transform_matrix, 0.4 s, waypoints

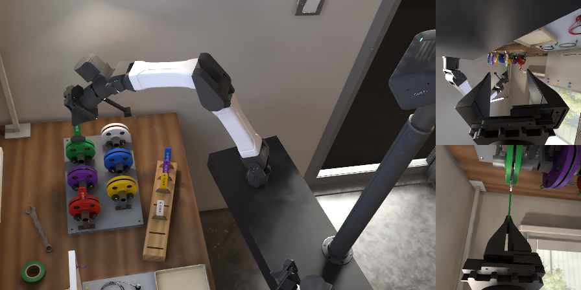R 528 -605 203, 71 -16 -69, 22 98 -1, 2. L 210 35 151, 38 -82 -43, 85 49 -18, 75. Camera 686 418 1384, -34 -53 -77, -91 40 13
right matrix: -0.673 0.217 0.707 0.528 0.144 0.976 -0.162 -0.605 -0.725 -0.008 -0.688 0.203; gripper: 0.002
left matrix: -0.361 0.853 0.378 0.210 0.302 0.490 -0.818 0.035 -0.882 -0.181 -0.434 0.151; gripper: 0.075

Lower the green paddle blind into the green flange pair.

right matrix: -0.677 0.200 0.709 0.528 0.129 0.980 -0.153 -0.604 -0.725 -0.012 -0.689 0.171; gripper: 0.000
